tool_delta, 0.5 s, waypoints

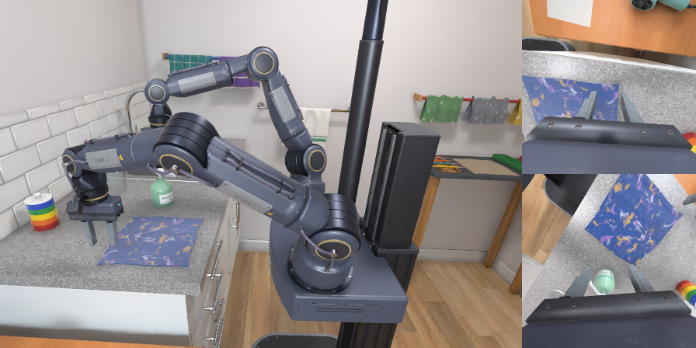R -290 341 863, 1 100 0, -74 0 -67, 70. L -392 465 630, 1 100 0, -100 1 0, 44. Base. Camera 1451, 1 39 92, 100 -3 0

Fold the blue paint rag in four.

R484545522500500548482 L495499520500500499500 B500500500
